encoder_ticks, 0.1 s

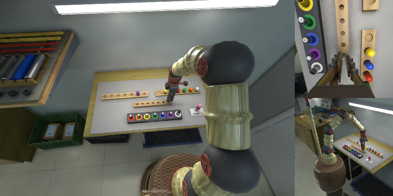R joints -5 14 32 96 0 39 -92, 567 47 81, 0 0 -100, 99 12 0, 11. Torso joints 287. Camera 50 195 861, 55 2 -83, 3 -100 0
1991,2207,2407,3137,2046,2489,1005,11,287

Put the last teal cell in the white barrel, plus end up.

2001,2162,2399,3167,2046,2511,996,0,288
